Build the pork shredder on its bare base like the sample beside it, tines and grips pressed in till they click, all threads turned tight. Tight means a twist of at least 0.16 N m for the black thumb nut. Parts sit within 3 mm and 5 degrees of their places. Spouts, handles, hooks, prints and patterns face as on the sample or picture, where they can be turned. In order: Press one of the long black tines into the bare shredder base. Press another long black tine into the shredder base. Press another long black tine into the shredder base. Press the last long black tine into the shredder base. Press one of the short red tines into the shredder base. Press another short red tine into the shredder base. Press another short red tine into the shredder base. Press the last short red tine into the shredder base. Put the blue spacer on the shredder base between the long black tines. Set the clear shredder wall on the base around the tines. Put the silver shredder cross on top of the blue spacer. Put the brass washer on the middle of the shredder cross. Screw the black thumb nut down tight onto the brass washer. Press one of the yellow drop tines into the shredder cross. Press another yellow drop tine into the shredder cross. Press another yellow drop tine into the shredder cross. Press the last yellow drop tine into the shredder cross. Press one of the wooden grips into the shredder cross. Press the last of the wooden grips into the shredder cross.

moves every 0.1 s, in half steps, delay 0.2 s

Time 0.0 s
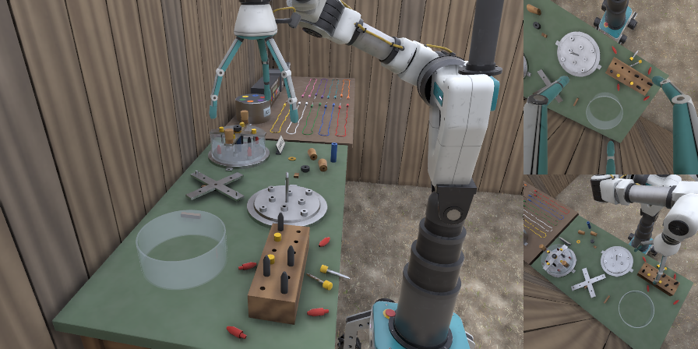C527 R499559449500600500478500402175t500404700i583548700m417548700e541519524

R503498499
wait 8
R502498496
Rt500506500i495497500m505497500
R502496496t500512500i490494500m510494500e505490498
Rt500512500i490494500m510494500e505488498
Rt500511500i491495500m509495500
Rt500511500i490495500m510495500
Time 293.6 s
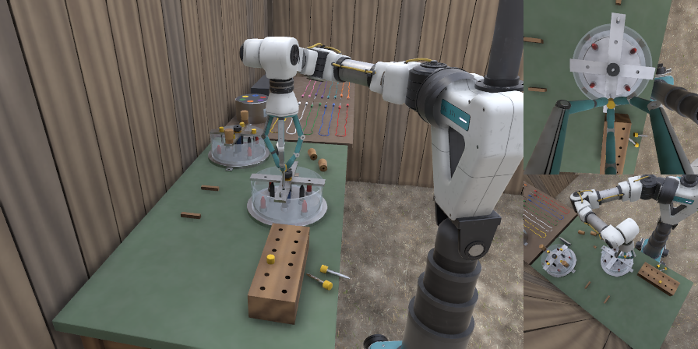C527 R514612487502600499580498440012t500488698i511507699m489506699e547559566

hold
R502500496
hold
hold
R503510499t500517494i474487488m526485487
R503522499t500526489i464481480m537479479
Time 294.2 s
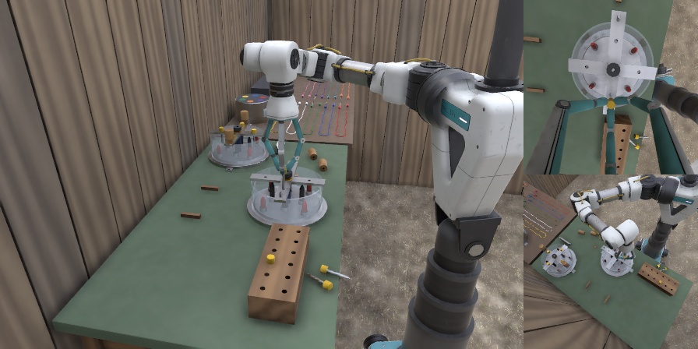C527 R514613487502600499580498440012t500488698i511507699m489506699e547560566

R503536499t500527489i463480480
R504542497m537479479e510512507
R504544497t500526489m538479479e510512507
R504538497
R501528498
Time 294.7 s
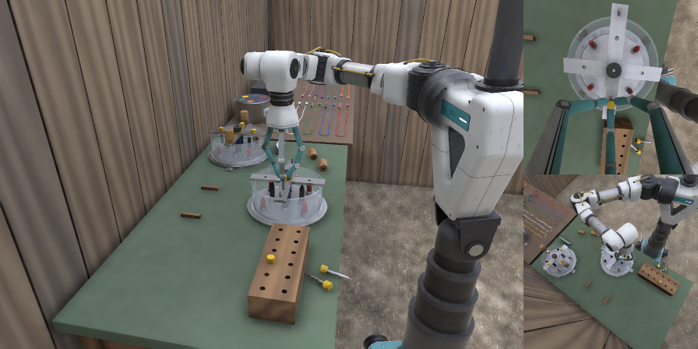C527 R514621487502600499580498440011t500489698i510507699m489506699e548562567

R501518498t500520492i472484486m529484485
R501510498t500507498i490495496m510494496
Rt500499500i501500500m499500500
Rt500499500i501501500m499500500
Rt500498500i501500500m499501500
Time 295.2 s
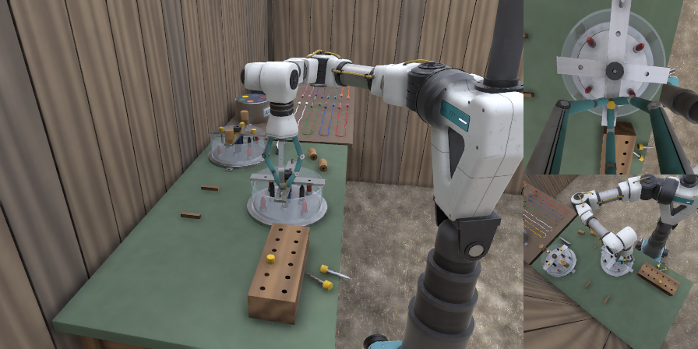C527 R514625487502600499580498440013t500488698i511507699m488506699e549564567

Rt500498500i501501500m499501500
Rt500495500i504502500m496503500
Ri504502500
Rt500497501
hold
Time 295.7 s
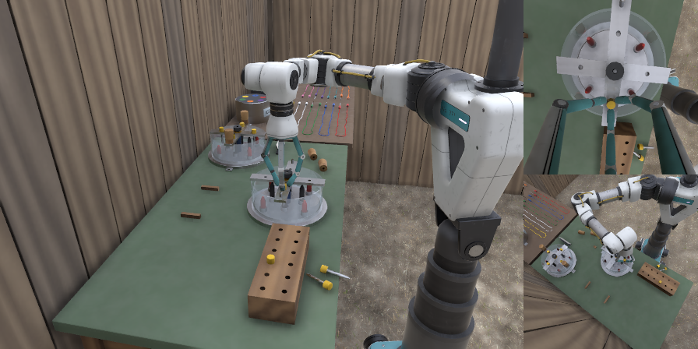C527 R514625487502600499580498440022t500483698i515509699m485509700e549564567

R504496497t500499501
R504486497
R504476497
R504476497501500503500
R504482497503500504500
hold
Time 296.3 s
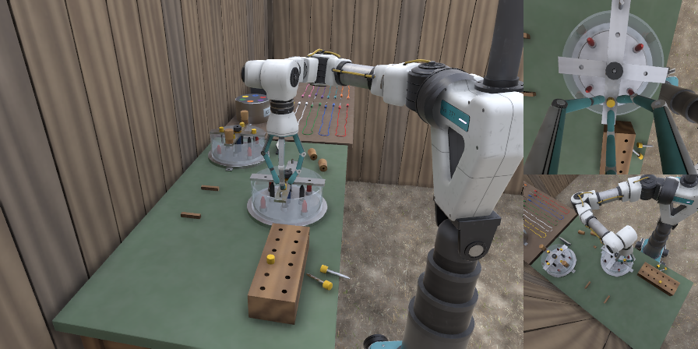C527 R514623487502600499580498440026t500480700i517510699m483510700e549563567

R504494497501500503500
hold
Rt500503500i498498500m503498500
Rt500506500i496497500m505497500
hold
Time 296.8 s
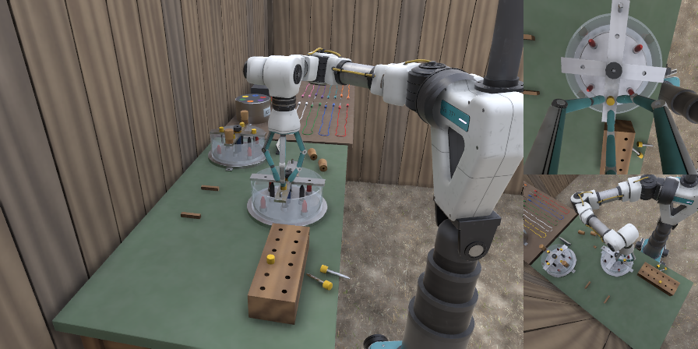C527 R514622487500600500580500440025t500481700i516510699m484510700e548563567

Rt500506500i496498500m505497500
Rt500505500i496498500m505497500
Rt500506500i496498500m505497500
Rt500506500i496498500m505497500
Rt500506500i496498500m505497500
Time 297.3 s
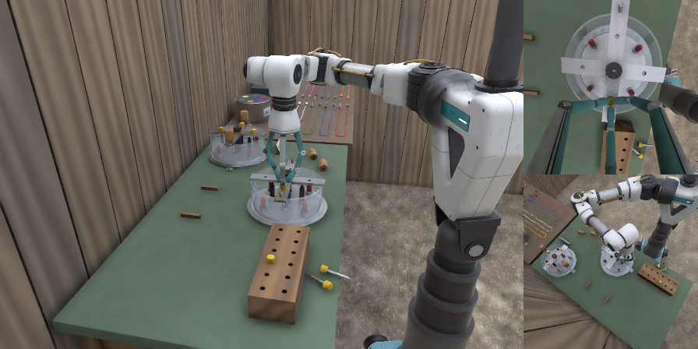C527 R514622487500600500580500440007t500491700i510506699m492505700e548563567

Rt500504500i496497500m505497500
R502502496i496497500
R502506496i499499500m503498499
R502510496t500507497i494496497m508495496
R503510499
